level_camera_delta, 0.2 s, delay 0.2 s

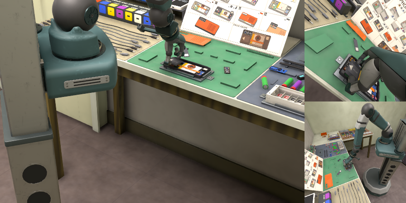R 81 744 1509, -1 100 -4, 58 4 81, 27, tips 16 17 107, 17 75 108, 6 45 65. Base. Camera 767, 0 51 86, 100 0 0

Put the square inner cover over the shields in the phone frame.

R500505502501501501485t500503499i501495499m500500500 B500500500
